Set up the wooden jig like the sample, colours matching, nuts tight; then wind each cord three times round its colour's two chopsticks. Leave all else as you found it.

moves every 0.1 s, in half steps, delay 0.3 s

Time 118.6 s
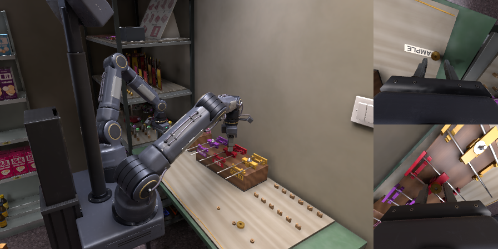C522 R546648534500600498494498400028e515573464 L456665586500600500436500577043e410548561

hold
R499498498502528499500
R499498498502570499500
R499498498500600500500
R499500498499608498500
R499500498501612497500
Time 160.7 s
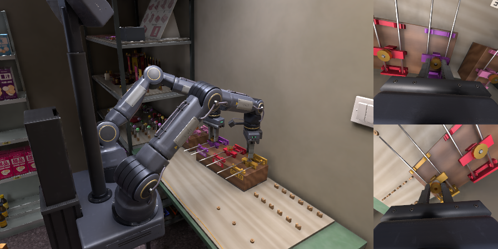C522 R564644508501600499500501600028e510560457 L528648559500600500436500577028e454563555

R499510498
hold
hold
R499502498500526500500 L497502499500542500500
R499502498500550500500 L497502499500584500500
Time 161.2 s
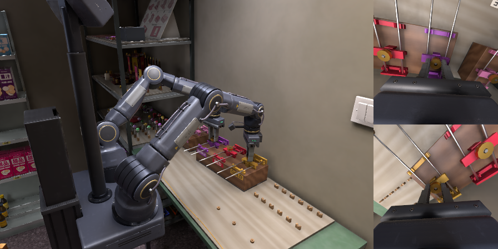C522 R564647508500600500500500600028e510561457 L528648559500600500436500577028e454563555

R499502498500564500500 L499502498500608500500
R499502498500564500500 L499502498500606500500
R499502498500564500500 L499502498500608500500e496522524
R499502498500564500500 L499502498500608500500
R499502498500566500500 L499502498500612500500
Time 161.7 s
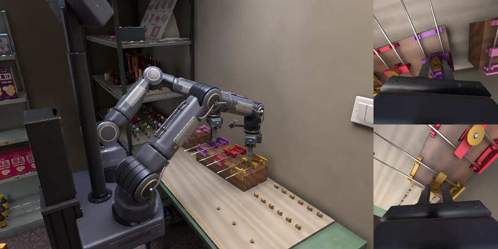C522 R564647508500600500543500590028e509561460 L528648559500600500505500600028e453565558

R499502498500564500500 L499502498500608500500
R498502497500564500500 L499502498500608500500
R498502497499564498500 L499502498500610500500e499524520
R498500497499566498500 L498502497500610500500
R498500497500566500500 L498502497500610500500
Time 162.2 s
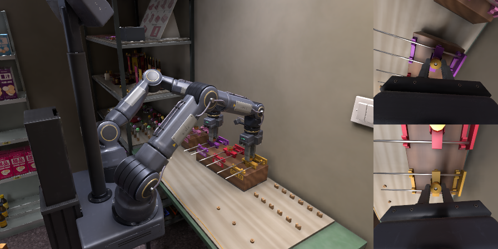C522 R564647508500600500584500554028e506561463 L528648559500600500584500554028e452569562

R498500497500564500500 L498502497500610500500
R498500497499564498500 L496502498500610500500
R498500497499566498500 L496502498500610500500e501526516
R498500497500566500500 L496502498500610500500
R498500497499564498500 L496502498500608500500
